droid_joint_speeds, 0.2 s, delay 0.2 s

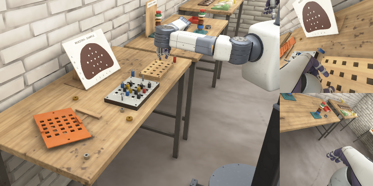R joints 118 74 -72 128 -95 114 -106, 398 -341 328, 0 0 -100, 88 -48 0, 96, tips 15 -12 123, 21 106 124, 4 106 125, -13 107 122, -28 104 102. L joints 92 38 -95 92 64 -112 130, 585 270 99, 0 0 -100, -18 -98 0, 13, tips 15 -27 124, 15 -67 126, 7 -43 74, -10 -40 66, -21 -40 59. Torso joints 656. Base. Camera -732 1107 726, 77 -40 -49, -46 -89 0

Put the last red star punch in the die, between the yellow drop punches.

[0.01, -0.02, 0.00, 0.00, 0.00, 0.01, 0.01, 0.00, 0.000, 0.000, 0.000, 0.000, 0.000, 0.000, 0.000, 0.000, 0.000, 0.000, 0.000, 0.000, 0.000, 0.000, 0.000, 0.02, -0.78, -0.20, -0.94, 0.22, 0.17, -0.14, 0.87, 0.000, 0.000, 0.000, 0.000, 0.000, 0.000, 0.000, 0.000, 0.000, 0.000, 0.000, 0.000, 0.000, 0.000, 0.000, -0.002, 0.000, 0.000, 0.00]
